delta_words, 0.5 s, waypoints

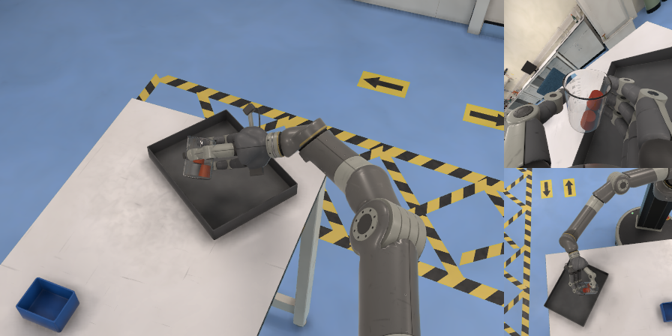R -133 1068 974, -94 31 13, 32 70 64, 62, tips 0 -46 176, 30 37 178, 0 39 178, -30 39 178. Camera 1196, -1 75 66, 100 1 0

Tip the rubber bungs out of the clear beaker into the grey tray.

R right 3 down 1 away 6 tipnear 3 cw 2 close 15t500515497i500492499m500491499r500491499
